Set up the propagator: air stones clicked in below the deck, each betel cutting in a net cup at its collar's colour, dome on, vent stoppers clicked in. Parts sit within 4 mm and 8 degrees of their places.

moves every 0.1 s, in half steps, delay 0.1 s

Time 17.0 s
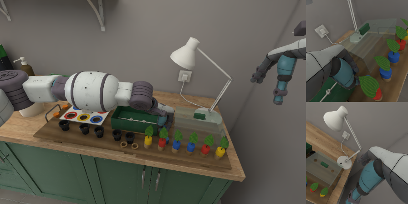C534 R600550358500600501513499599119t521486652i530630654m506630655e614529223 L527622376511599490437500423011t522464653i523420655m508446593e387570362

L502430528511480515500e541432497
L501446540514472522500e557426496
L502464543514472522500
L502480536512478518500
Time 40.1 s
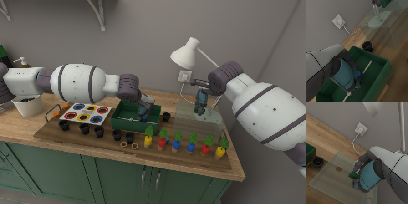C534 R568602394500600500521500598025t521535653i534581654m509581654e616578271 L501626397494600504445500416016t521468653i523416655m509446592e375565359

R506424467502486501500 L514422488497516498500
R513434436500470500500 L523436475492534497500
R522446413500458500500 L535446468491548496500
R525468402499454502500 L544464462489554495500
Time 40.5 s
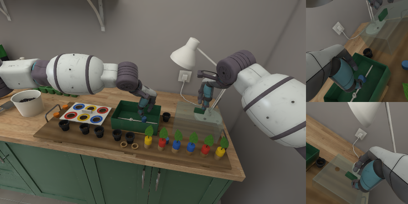C534 R570588386500600500507500600025t521535653i534581654m509581654e619574261 L505612394496600501433498426019t521470653i523415655m509446592e374560359

R522486410499458502500 L549484459489558495500
R516492428499466502500 L549494459487558494500e526530508
R509498460498480503500 L549500459487558494500e535536510
R503498485 L549502459487558494500e546540511
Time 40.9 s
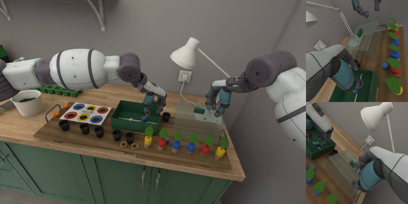C534 R574585369501600501480499598025t521535653i534581654m509581654e622574246 L515608385498600495409496458019t521470653i523415655m509446592e380565360

L552506458486558495500e556548510
L550506460486556495500e565548509
L545506461487550494500e561542507
L535502468491540496500
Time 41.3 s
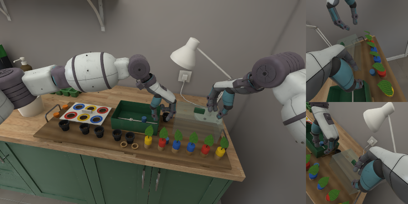C534 R574585368499600500479500598025t521535653i534581654m509581654e622574246 L525609376498599487400498498019t521470653i523415655m509446592e392574362

L518502481494524498500
L507500493
hold
hold
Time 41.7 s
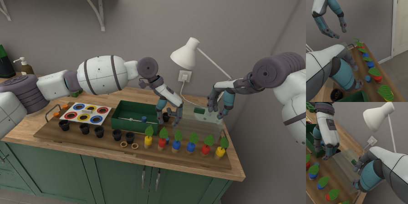C534 R574585368499600500479500598025t521535653i534581654m509581654e622574246 L528609373498599484401500513019t521470653i523415655m509446592e396576362

L501518491500498500500
L504538481
L503552475500498500500
L502552477
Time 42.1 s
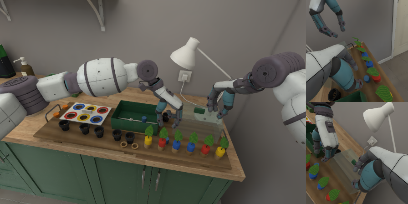C534 R574585368499600500479500598025t521535653i534581654m509581654e622574246 L529614370498599484401500512019t521470653i523415655m509446592e395580362

L502554484500498500500e491524499
L502556490500498500500e491520499
L501550496
L500540497t500498500i500501500
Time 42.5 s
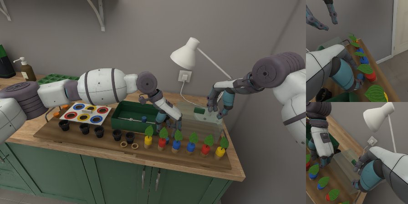C534 R574585368499600500479500598025t521535653i534581654m509581654e622574246 L529625367498599484401500510019t521470653i523415655m509446592e394585362

L500524500t500495500i500504500
L500512500
Lt500496500i500504500
Lt500497500i500504500
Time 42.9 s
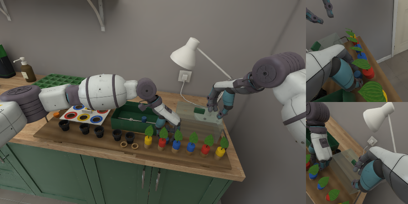C534 R574585368499600500479500598025t521535653i534581654m509581654e622574246 L529630367498599484401500510013t521465653i523418655m509446592e394587362

Lt500497500i501504500
Lt500496500i501504500
Lt500499499i500502499
L500498500t500495499i500505499m500500497
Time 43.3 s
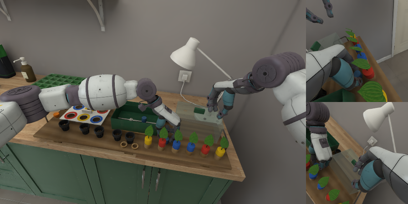C534 R574585368499600500479500598025t521535653i534581654m509581654e622574246 L529630367498599484401500510010t522464653i524421655m509446592e394587362

L500492500t501494498i501506498m500501496
L500474500m500500496
L500450500t501493499i501506499m500500496
R500500500 L497424500500496500500m500500496e500456503
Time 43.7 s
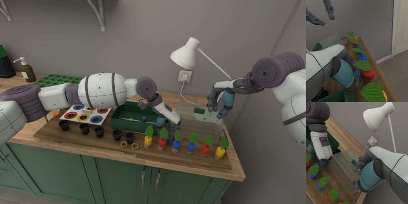C534 R574585368499600500479500598025t521535653i534581654m509581654e622574246 L529625367498599484401500510009t522463653i524421655m509446588e394584362

L491408506500490500500t500494499m500500496e489442502
L469408522500476500500i501507498m500500496
L446426538500462500500
L426460553500454500500m500500496
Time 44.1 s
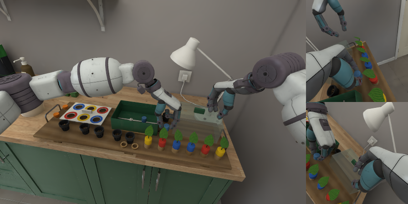C534 R574585368499600500479500598025t521535653i534581654m509581654e622575246 L524607371501599484400500494009t522463653i524422655m509446583e387573362

L414494559500452500500e406478485
L411514564500452500500e402484480
L413518564500454500500m500499498e410490478
L415522562500454500500e418492477
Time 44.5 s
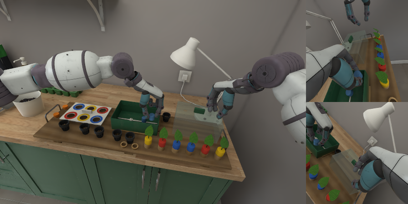C534 R574585368499600500479500598025t521535653i534581654m509581654e622574246 L506608384506599485408500461009t522463653i524422655m509445579e368569358

L413526561500454500500
L414528559502452501500
L421538557502454501500
L441546542502468501500
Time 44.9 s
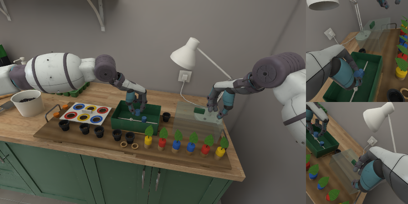C534 R574585368499600500479500598025t521535653i534581654m509581654e622574246 L489614396511599488426500433009t522463653i524422655m509444578e353570353

L464550526500480500500e475514490
L486534510
L498514503
hold
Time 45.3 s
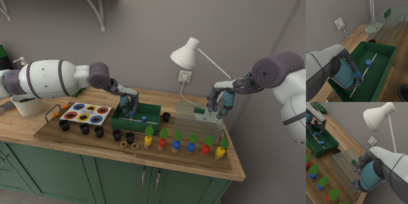C534 R574585368499600500479500598025t521535653i534581654m509581654e622574246 L484621400512599489432500427009t522463653i524422655m509444578e350572352

L501500498502500501500
hold
L500500500
L499502502
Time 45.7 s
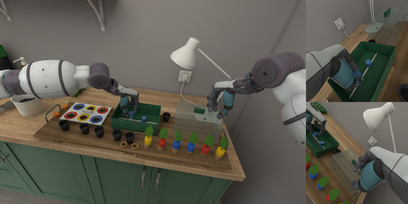C534 R574585368499600500479500598025t521535653i534581654m509581654e622574246 L484621400511599489432500427009t522463653i524422655m509444578e350572352

L497512500
L497520500
L497520500
L499514504
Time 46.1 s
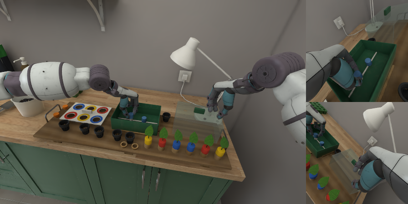C534 R574585368499600500479500598025t521535653i534581654m509581654e622574246 L484624400511599489432500427009t522463653i524422655m509444578e349574352

L500508503
L500506503
L500504500
Lt501493498
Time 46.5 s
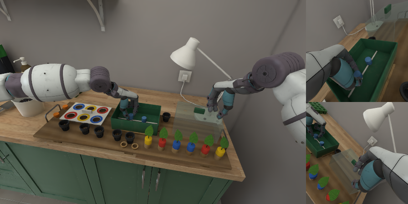C534 R574585368499600500479500598025t521535653i534581654m509581654e622574246 L484625400511599489432500427009t522463653i524422655m509444578e350575352

hold
hold
L500508500t502487496i502513496m500500502
L500518500t503477492i503522492m500500503
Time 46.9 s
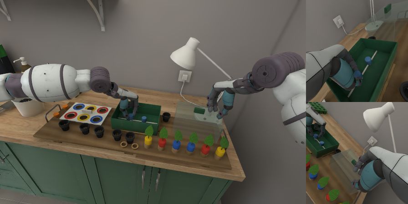C534 R574585368499600500479500598025t521535653i534581654m509581654e622574246 L484626400511599489432500427009t522462653i524422655m509445579e350575352

L500524500t504471490i505528489m500500501
L500522500
L500524500t503472490m500500499
L500520500m500500499
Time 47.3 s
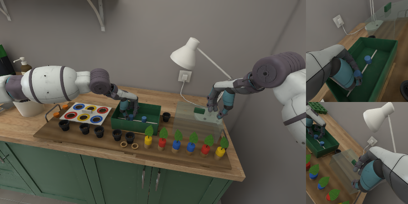C534 R574584368499600500479500598025t521535653i534581654m509581654e622574246 L484627400512599490432501427007t523461652i526423654m509445580e349576352

L503504500t502472490i502528489
L503492500e500486500
L500490500
hold
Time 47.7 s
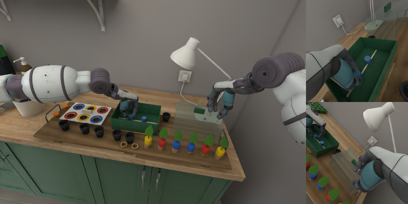C534 R574585368499600500479500598025t521535653i534581654m509581654e622574246 L484627400511599489432500427007t521461652i523423654m509445579e349575352

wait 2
L500496500t503479493i504521492
L500500500t501493498i501507498
Lt500501500i500499500
hold
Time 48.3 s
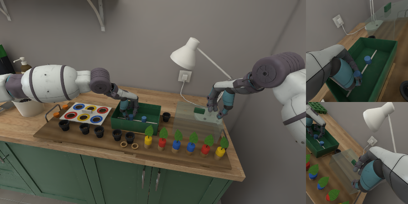C534 R574585368499600500479500598025t521535653i534581654m509581654e622574246 L484627400511599489432500427009t521463653i523421654m509445579e349575352

hold
Lt500500499i500499500
Lt500502500i499498500
Lt500503500i499497500
L500498500i500498500
L500482500m500501505
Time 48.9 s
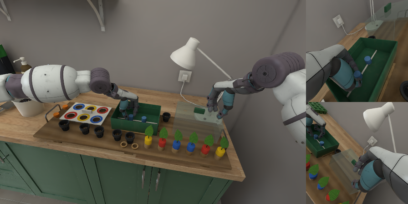C534 R574585368499600500479500598025t521535653i534581654m509581654e622574246 L484626400512599489432500427014t521466653i523418655m509445579e349575352

L500462500t501501500m500500507
L500442500i500499500m500500507
L501434498m500500507
L501436498t500501501m500501506e503464500
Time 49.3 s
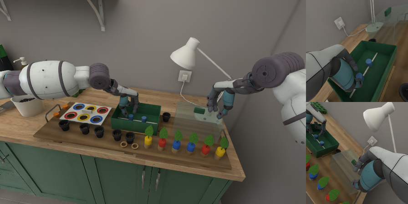C534 R574585368499600500479500598025t521535653i534581654m509581654e622574246 L484618401512599490432500427015t521467653i523417655m509445587e350571352

L500450500
L500470500m499500503
hold
hold
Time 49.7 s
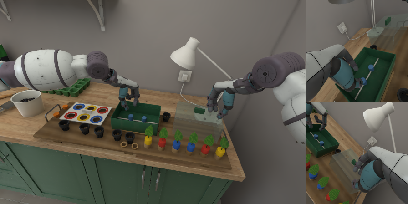C534 R574585368499600500479500598025t521535653i534581654m509581654e622574246 L484609400511599490432500427016t521468653i523416655m508446592e350567352

hold
Lt500501500i500498501m500500501
Lt500511502i500487502m500499511
Lt500527502i503472502m499482541
Lt500536500i507463499m498455556
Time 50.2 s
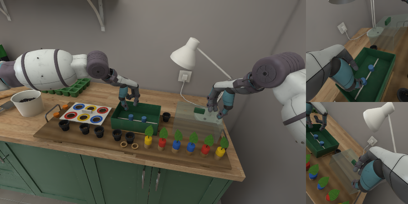C534 R574585368499600500479500598025t521535653i534581654m509581654e622574246 L484609400511599489432500427028t521475655i523407657m508446601e350567352

Lt501533497i507470497m500430544
Lt500520496i507483496m502450518
Lm502470501
Lt500503499i503497499m502488499
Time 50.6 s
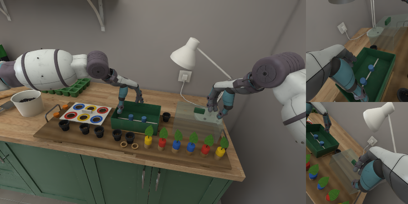C534 R574585368499600500479500598025t521535653i534581654m509581654e622574246 L484609400511599489432500427115t522512653i532374655m508379655e350567352

hold
L497500500t500494501i501499499m500504500
L486500502500496500500t500490501i500503500m500510500
L470500504500492503500t500488501i500506500m500512501
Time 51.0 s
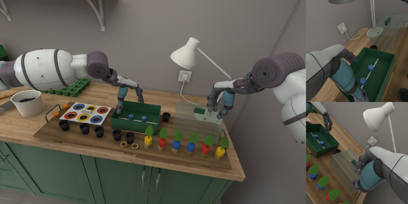C534 R574585368499600500479500598025t521535653i534581654m509581654e622574246 L484609400511599489432500427114t522509653i533376656m509374654e349567351

L454498507502486504500t500489500i500506498m500511500
L443496508502482504500t500490500m500511500
L435498508502480504500t500490500i500505499m500511500e454488475
L431500508501480506500t500490500i500507500m500511500e457484474
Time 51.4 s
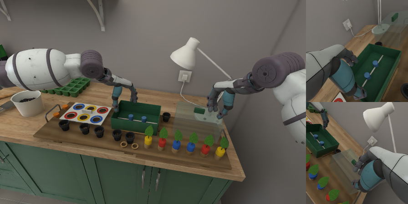C534 R574585368499600500479500598025t521535653i534581654m509581654e622574246 L474609402510599492440500420088t522495653i533385654m509389654e342566347

L430498509501480506500t500489500i500509500m500510500
L430498509501480506500t500489500i500510500m500510500
L430498509503480507500t500490500i501510500m500511500
L430498509503480507500t500491500i500511500m500511500
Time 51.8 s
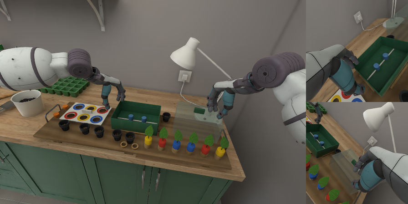C534 R574585368499600500479500598025t521535653i534581654m509581654e622574246 L459609404508599494453499412062t522482653i533396654m509403654e333564342

L431498510503480507500t500492500i500511500m500511500e462490473
L430498509501480506500t500492500i500511500m500510500e465488473
L431498508501480506500t500491500i500511500m500505500
L430498509504480505500t500491500i500511500m500505500
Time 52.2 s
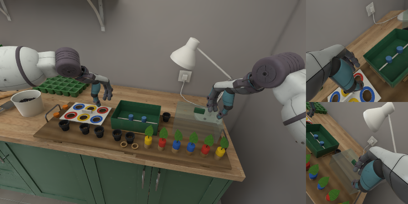C534 R574585368499600500479500598025t521535653i534581654m509581654e622574246 L445609406505600496466498406038t522472653i534410655m509417655e325563336

L431502510504480505500t500501500i500501500m500502500
L433508509503480507500t500495499i500502500m500506499
L437516509501480506500t500499500i500503500m500502500e475500480
L445524508501482506500t500496500i500505500e479500481
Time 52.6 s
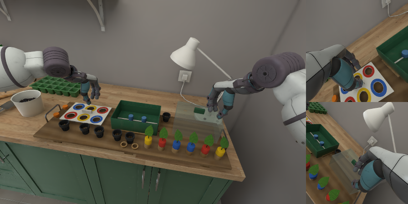C534 R574585368499600500479500598025t521535653i534581654m509581654e622574246 L430609408502600499480500402026t522466653i534416655m509422654e319564331

L464528506500488503500t500498500i500502500m500501500
L480532503t500490498i500504499m500504499
L492522501t499500500i500501500m500499500
hold
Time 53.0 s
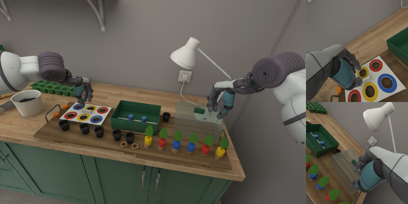C534 R574585368499600500479500598025t521535653i534581654m509581654e622574246 L423615409501600499487500401016t522460652i534421654m509424654e316566329

Lt500504501
hold
L501504498
L504524498
